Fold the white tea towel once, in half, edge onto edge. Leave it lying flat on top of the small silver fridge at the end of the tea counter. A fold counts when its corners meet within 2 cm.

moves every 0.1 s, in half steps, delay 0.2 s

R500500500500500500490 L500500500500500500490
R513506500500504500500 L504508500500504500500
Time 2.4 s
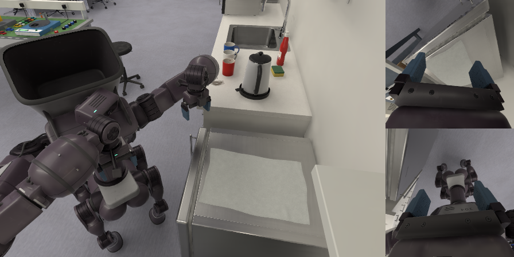C542 R435652371501600500417501444094e385622302 L500653444500600500583500556094e516643521

R534516501500510500481 L512520501500510500481e484494517
R559528502500516500500 L522534500500516500500e478494522
R578534503500520500487 L529546499500520500482
R593542503500524500500 L533554499500524500500
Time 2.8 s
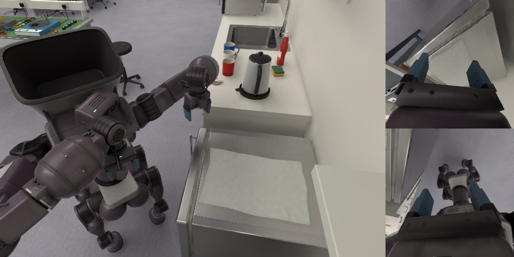C542 R440655371501600500414501449075e387623303 L502656444500600500586500551076e515643523

R599546502500526500490 L534558501499528498491
R598546504500528500500e562516534 L532558502499528498500
R598546504499528498490 L531560500500528500490
R600548503499528498500 L530562501500528500500
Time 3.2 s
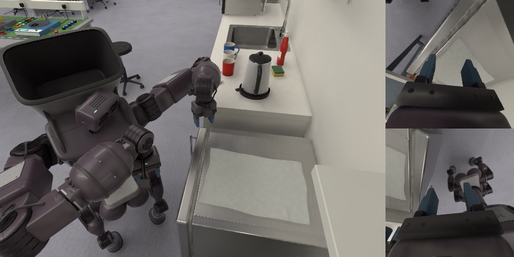C542 R460664371500600500406500465056e400628308 L509668444500600500594500534056e512645527

R599554502499528498495 L525564501500528500494
R597558501499528498500 L521564501499526498500
R591562503499528498500 L516566501499526498500
R582572503500528500500 L512566501500528500500
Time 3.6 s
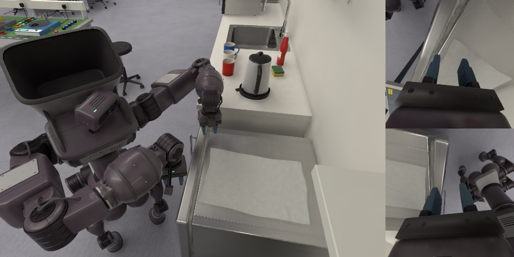C542 R481675372500600500401500486041e413632316 L515682444500600501599500514040e510648529

R571584503502528499500 L509568500500528500500
R555588502501526497500 L507564501500526500500
R538586501499522498500 L503558501500524500500e500498500
R527572500499518498500 L503546501500520500500e502494499
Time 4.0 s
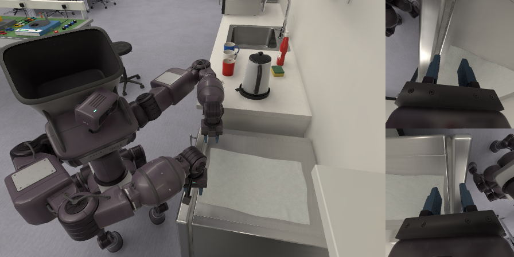C542 R498691372499600501400499507041e425642325 L518697444500600500600500493040e509650530

R518556500499514498500 L503534501500514500500
R510532502499510498500 L502520499500508500500
R503514501 L500508500
hold
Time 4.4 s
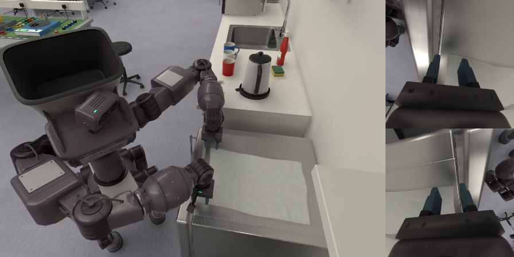C542 R504705372500600500402500519041e429651329 L519706444500600501598500480040e509650530

R500500500
hold
hold
R500502500503500501491 L500502500500500500491
R497508499503502501500 L504508498497502499500
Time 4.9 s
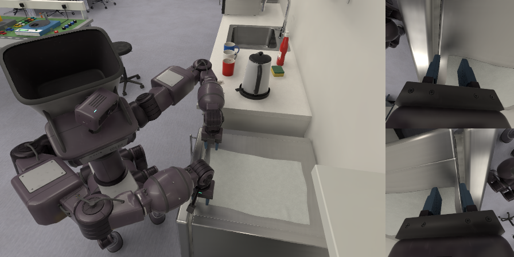C542 R504706372500600500402500520041e429652329 L519706444500600501598500480040e509650529

R495514498500504500500 L507514496497504499500
R495512498500504500500 L505512497500504500500
R499508498 L502508499
R500508500 L500508500
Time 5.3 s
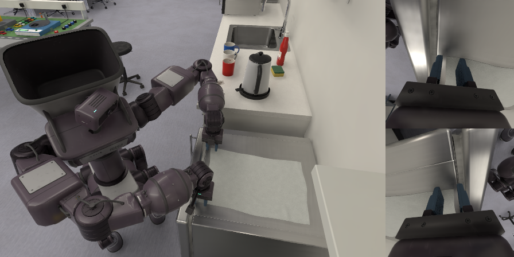C542 R503708372500600501402500522032e429653329 L520708443500600499598500478031e510650529

R501510502 L498510501
R500510500 L500510500
R500512500 L500510500
R500512500 L500510500
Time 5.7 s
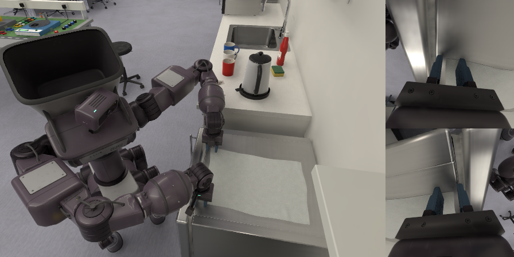C542 R503710372500600501403500523032e429654329 L519710443500600500597500477031e510650529

R500514500 L500512500
hold
hold
R500512500 L500508500
R500510500
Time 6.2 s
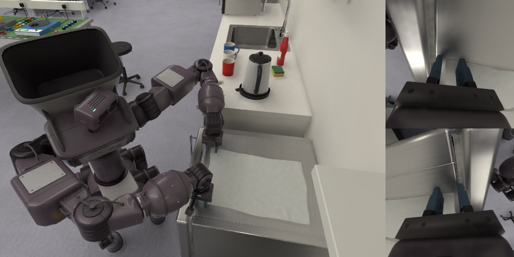C542 R503710372501600501403501523032e429654329 L520711443501600500597499477031e511650529

hold
hold
R500510500499500503492 L500508500499500503492
R502508499 L503506501
R505506497499500503484 L506506499499500503485
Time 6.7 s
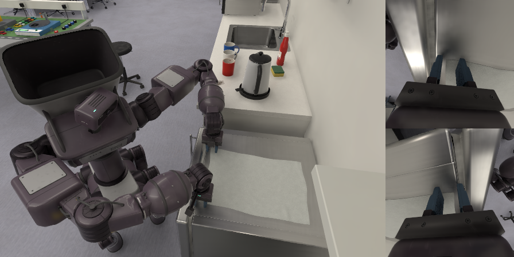C542 R503710372501600501403501523031e429654329 L520711443501600500597499477031e510650529

R508506498 L508504498
R508506498501500502492 L506504499501500502492
R508506498 L510506497
R508506498501500502495 L508506498501500502495
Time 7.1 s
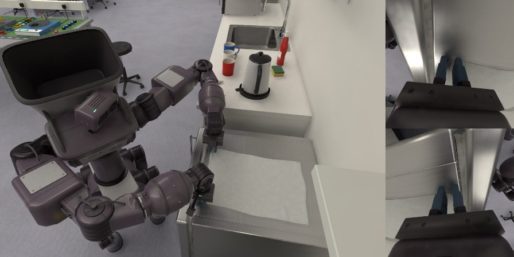C542 R504710372501600501403501523009e429654329 L521710443501600499597499477009e510651529

R508506498 L509504500
R508506498 L509506500
L506506499
hold
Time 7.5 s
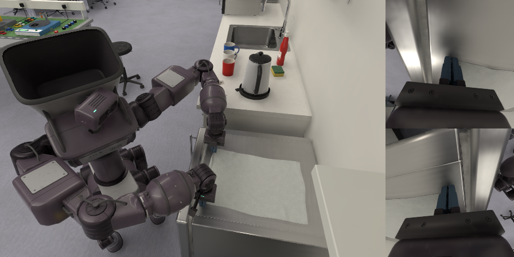C542 R506710372500600502403500523002e430655331 L522710443500600500597500477002e511650528

hold
R501504497 L502502499
R501488497497500499500 L502488499
R501468497498498496500 L503466496
R501438497499498494500 L499438494497500499500
